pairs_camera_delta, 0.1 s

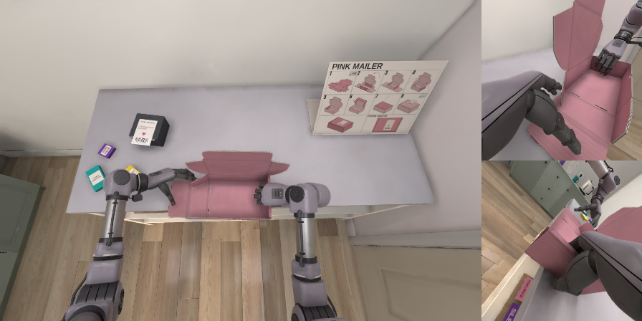R 100 151 808, -9 19 98, -100 -5 -8, 29, tips 15 25 124, 22 70 126, 5 69 125, -13 69 121, -33 69 109. L -217 114 795, 54 60 60, -61 76 -22, 96, tips 14 12 123, 26 -107 124, 5 -106 125, -16 -106 122, -40 -102 103. Base. Camera 1605, 0 -36 -93

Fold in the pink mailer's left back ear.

R: position x=+5 y=+11 z=+15 rotation rx=-0.4 ry=+1.2 rz=-0.6 grip=+1 thumb thumb_x=+1 thumb_y=-5 thumb_z=+1 index index_x=-1 index_y=-6 index_z=-1 middle middle_x=+0 middle_y=+0 middle_z=+0 ring ring_x=+0 ring_y=+0 ring_z=+0 little little_x=+0 little_y=+0 little_z=+0 | L: position x=+10 y=+14 z=+0 rotation rx=+5.6 ry=+3.8 rz=+10.8 grip=-1 thumb thumb_x=+0 thumb_y=+0 thumb_z=+0 index index_x=+0 index_y=+2 index_z=+1 middle middle_x=+0 middle_y=+0 middle_z=+0 ring ring_x=+0 ring_y=+0 ring_z=+0 little little_x=+0 little_y=+0 little_z=+0
